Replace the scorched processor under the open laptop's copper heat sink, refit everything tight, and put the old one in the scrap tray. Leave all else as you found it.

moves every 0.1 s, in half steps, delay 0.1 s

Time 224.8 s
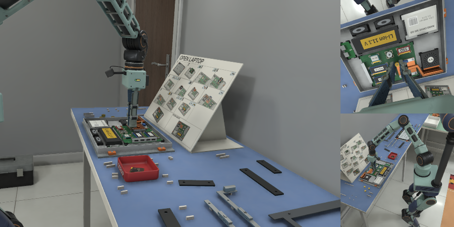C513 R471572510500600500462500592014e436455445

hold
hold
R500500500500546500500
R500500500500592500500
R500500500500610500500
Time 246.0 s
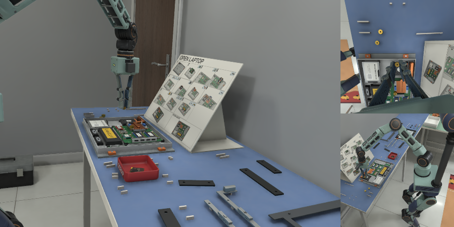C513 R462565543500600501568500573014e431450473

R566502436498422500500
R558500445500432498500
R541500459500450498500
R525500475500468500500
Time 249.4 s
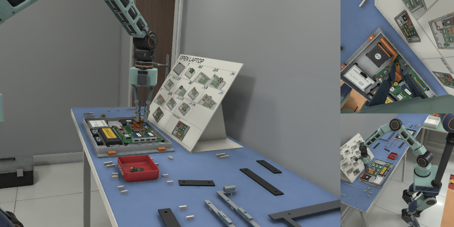C513 R478572528500600500597500475014e430450476

R498502501500612500500e485490527
R498502501502614500500
R498502501502614500500
R498502501500612500500
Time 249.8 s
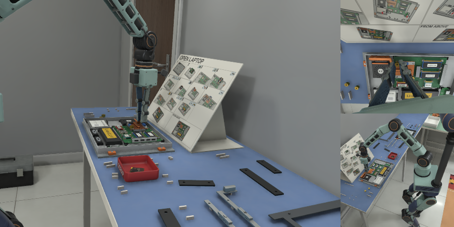C513 R478573528500600500545500411014e426447482

R500502502500612502500
R500502502501614502500
R499502504502612500500
R499500504500614500500
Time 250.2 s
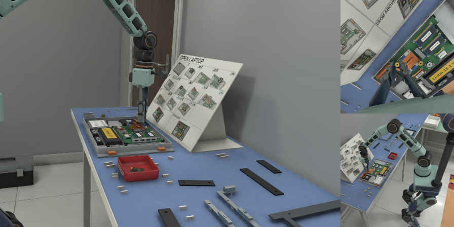C513 R478573528500600500463500407014e422447489

R499500504500614500500
R499500504500612500500
R499500504500614500500e483502527
R499500504500614500500
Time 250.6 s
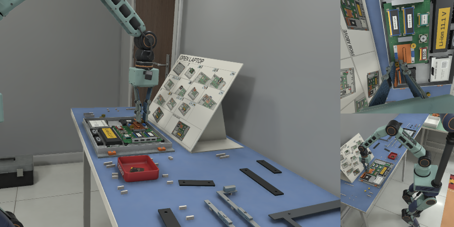C513 R478573528500600500410500456014e418447495

R499500504502610500500
R499500504502610500500
R499500504500612500500
R499500504500606500500
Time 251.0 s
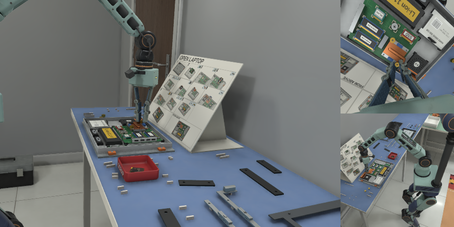C513 R478573527500600500412500548014e413448503

R499500504500580500500
R499500504500546500510
R501500504502522500506
hold
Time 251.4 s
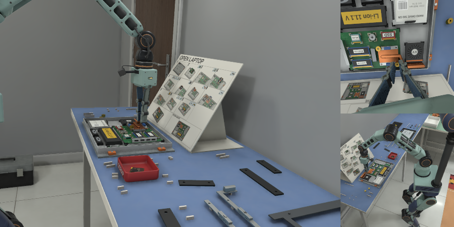C513 R478573528500600500448500585017e411449506

R500500498500500500500
hold
hold
hold
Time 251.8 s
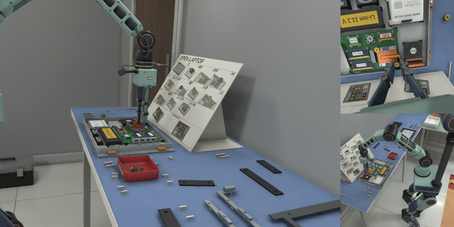C513 R478573528500600500449500586020e411449506

R500500500500452500500
R498498500498402500500
R500498500498384500500
R500498500500384500500
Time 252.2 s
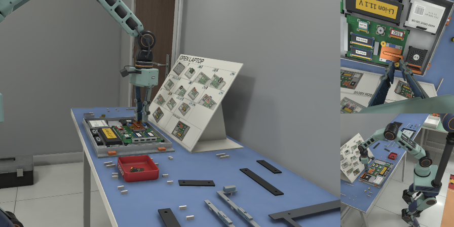C513 R478572528500600500416500554020e413448504

R500498500500382500500
R500500498500386500500
R500502500500382500500
R500500500500382500500
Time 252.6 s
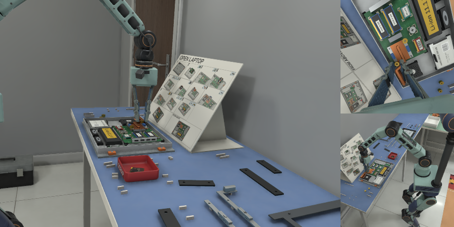C513 R478572528500600500409500459020e418447495

R500500500500384500500
R500500500500384500500
R500500500500384500500
R500500500500384500500
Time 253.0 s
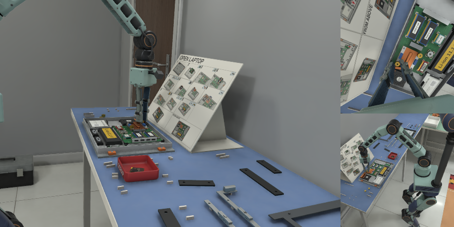C513 R478572528500600500473500404020e422446489

R500500498500384500500e524504463
R500500498500384500500
R500500500500384500500
R500502502500386500500
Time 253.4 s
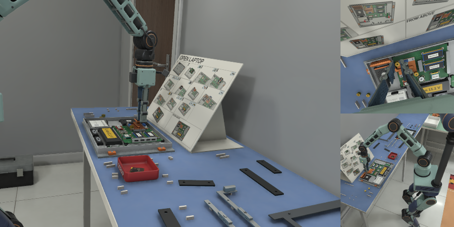C513 R478572528500600500557500418020e427448481

R500500500500384500500
R500500498500382500500e522514464
R500500498500384500500
R500500500500382500500
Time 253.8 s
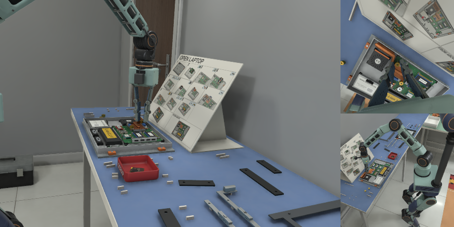C513 R478572528500600500600501491020e431450474

R500500502500382498500
R498502500500384498500e521518466
R499502498498384500500
R500502498498384500500
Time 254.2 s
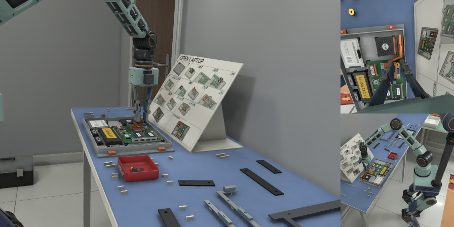C513 R478572528500600500578500563020e434453469

R500500502500382500500
R500500500500386500500
R500500500500382500500e521528468
R500500500500388500500
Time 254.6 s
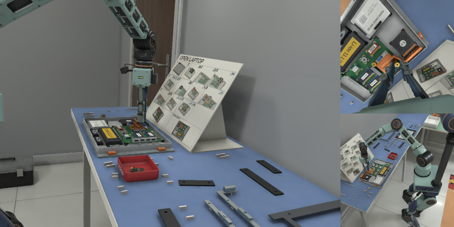C513 R478572528500600500489500599020e439459461

R500500500500418500500
R500502500500452500480
R500500500500478500500
hold
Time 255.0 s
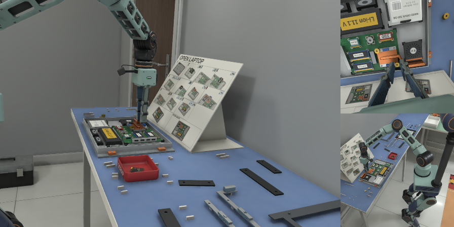C513 R478572528500600500449500586015e441462459

hold
R500500500500500500500
hold
hold
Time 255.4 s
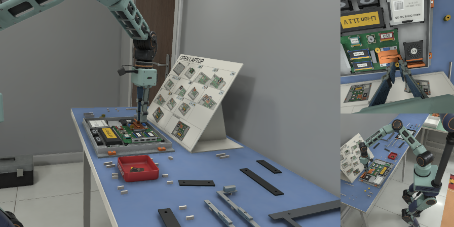C513 R478572528500600500449500586014e441462459

hold
R500500500500548500500
R500500500500596500500
R500500502500614500500
R500500500500612500500e486480523
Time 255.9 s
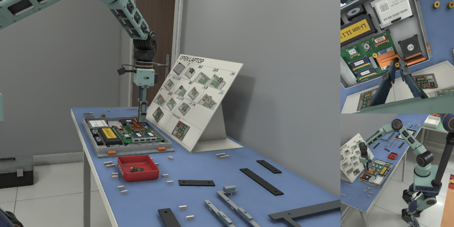C513 R478572528500600500492500600014e439458463

R500500500500614500500
R500500500500614500500
R500500500500616500500
R500500500500612500500
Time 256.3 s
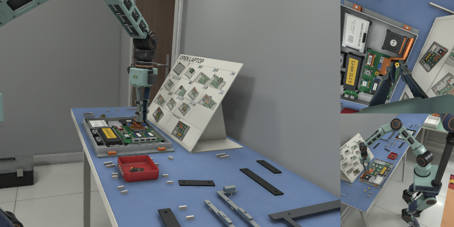C513 R478572528500600500570500571014e435454468

R500500500500614500500
R500500500500616500500
R500500500500614500500e483486527
R500500500500612500500
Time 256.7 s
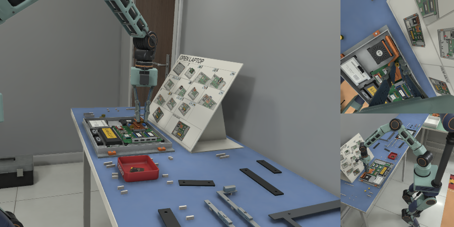C513 R478572528500600500600500494014e431450475

R500500500500614500500
R500500500500614500500
R500500502502614500500
R498500501502612500500
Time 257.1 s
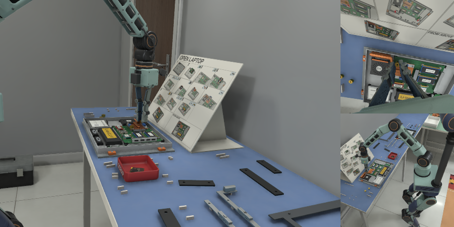C513 R478573528500600500560500420014e426448482

R498500501502612500500
R498500501501614502500
R498500501501614502500e483498527
R498500501500614500500
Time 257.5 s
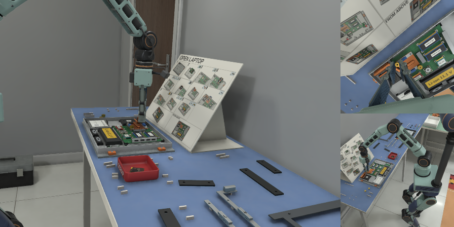C513 R478573528500600500490500400014e423447487

R497500503500612500500
R497500503500608500500
R499500504500582500500
R499500504500548500510
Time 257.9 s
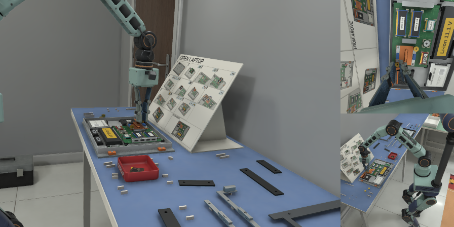C513 R478573527500600500419500442014e419446494

R499500504502522500506
hold
hold
hold
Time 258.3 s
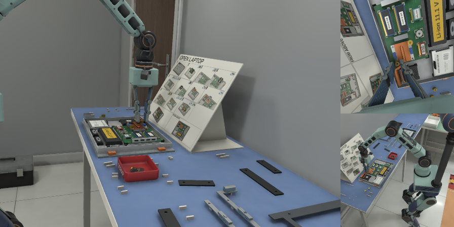C513 R478573528500600501408500462020e417446496

hold
R500498498498454500500e511498482
R500498500498406500500
R500498498500390500500
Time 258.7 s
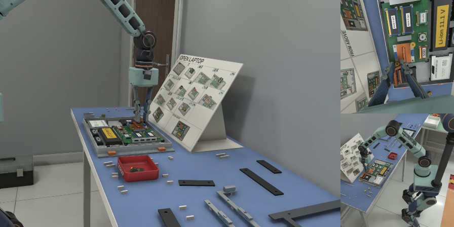C513 R478572528500600500426500433020e419446493

R500500500500388500500
R500500500500388500500
R500500500500390500500
R500500500500390500500
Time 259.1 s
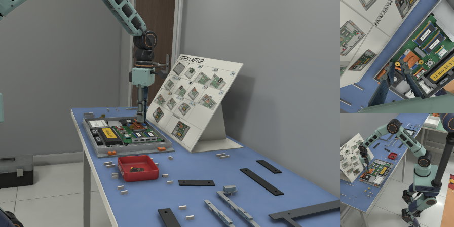C513 R478572528500600500500500400020e423447486

R500500500500390500500
R500500500500390500500e521508466
R500500500500390500500
R500500498500388500500
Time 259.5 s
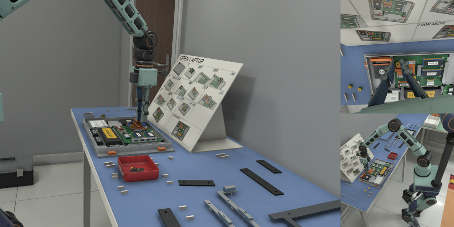C513 R478572528500600500574500433020e428448479

R500502500500390498500
R500502500500390498500
R500500500498388500500e521516466
R500500498498390500500
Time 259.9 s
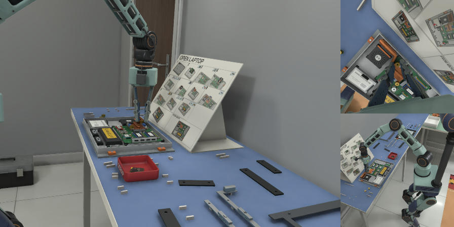C513 R478572528500600500600500510020e432451473

R500500500500390500500
R498500500500390500500
R500502500500390500500
R500502500500390500500
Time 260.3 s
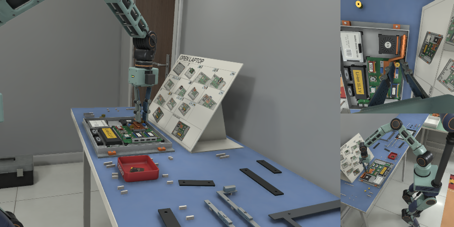C513 R478572528500600500559500581020e436455466

R500500500500392500500
R500500500500388500500e520526470
R500500500500394500500
R500502500500422500500
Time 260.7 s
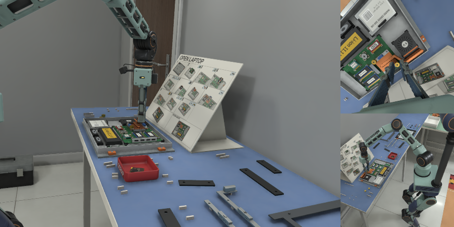C513 R478572528500600500482500598020e440460461

R500500500500454500500
R500500500500478500500
R500500500
hold
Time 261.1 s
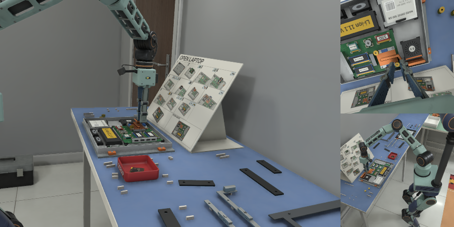C513 R478572528500600500461500592020e441461459

R500500500500502500480
hold
hold
hold
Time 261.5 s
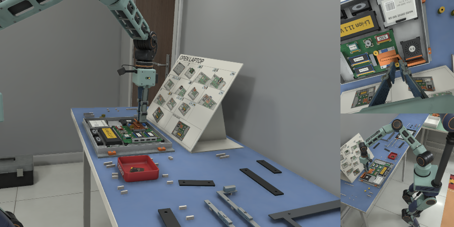C513 R478572528500600500461500592015e441461459

hold
hold
hold
hold
R500500500500546500500
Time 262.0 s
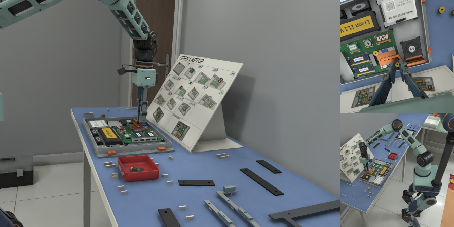C513 R478572528500600500462500592014e441461459

R500500500500592500500e487482517
R500500500500608500500
R500500500500610500500
R500500500500610500500
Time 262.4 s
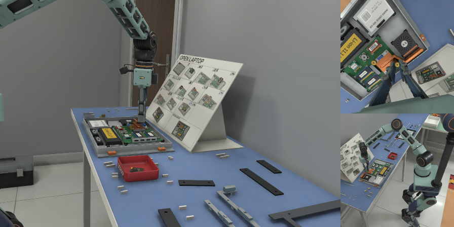C513 R478572528500600500525500597014e437457464

R500500500500610500500
R500500500500610500500e483482525
R500500500500610500500
R500500500500610500500
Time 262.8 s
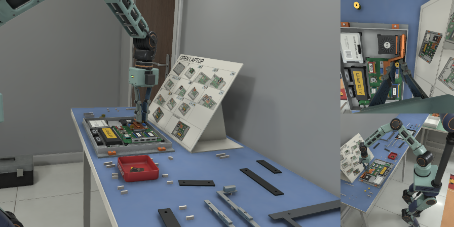C513 R478572528500600500588500547014e434453470

R500500500500612500500
R500500500500612500500
R500500500500612500500
R500500502500612502500
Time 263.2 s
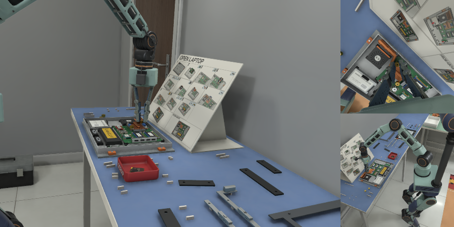C513 R478573528500600500597500476014e430450475

R500500502501610502500
R500500502502610500500e483492525
R498500501500610500500
R498500501500610500500
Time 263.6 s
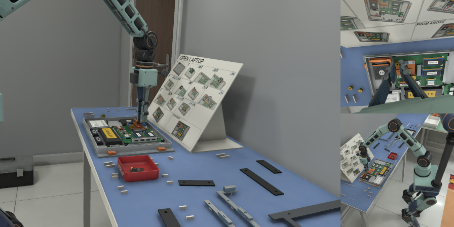C513 R478573528500600500537500407014e425447484

R498500501500610500500
R498500501500612500500
R498500501502610500500
R500500502502610500500e485498525
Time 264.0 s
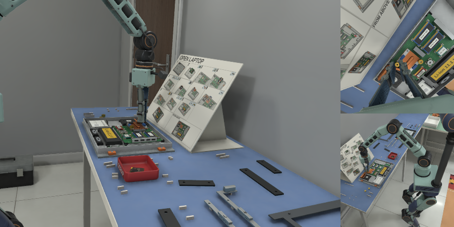C513 R478573527500600500457500410014e421446491

R499500504500606500500
R499500504500578500500
R499500504500546500510
R499500504500520500506
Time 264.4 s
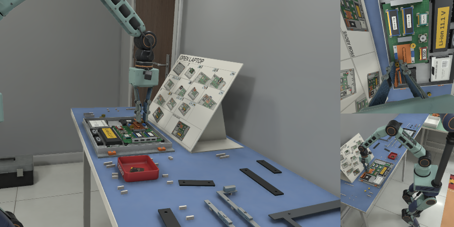C513 R478573527500600500410500456014e418446495

hold
hold
hold
hold
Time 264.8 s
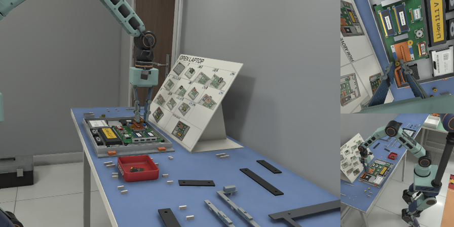C513 R478573528500600500408500461020e418447496

hold
R500498498500454500500
R500498498500408500500
R500498500500390500500
